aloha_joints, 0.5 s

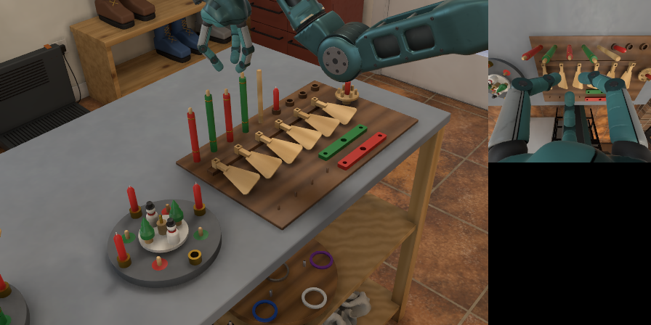R joints -19 55 83 33 -109 144, 570 233 218, -1 -1 -100, -27 -96 1, 33, tips 0 -25 152, 22 13 152, -21 12 152. Torso joints 635. Base. Camera -298 685 690, 70 -38 -60, -51 -86 -5
[-0.340, 0.953, 1.445, 0.585, -1.901, 2.520, 0.22, 0.000, -0.025, 0.152, 0.022, 0.013, 0.152, -0.021, 0.012, 0.152, 0.635, 0.000, 0.000, 0.000]

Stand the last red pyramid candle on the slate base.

[-0.116, 1.018, 1.266, 0.678, -1.901, 2.302, 0.23, 0.000, -0.025, 0.152, 0.022, 0.013, 0.153, -0.022, 0.012, 0.152, 0.635, 0.000, 0.000, 0.000]
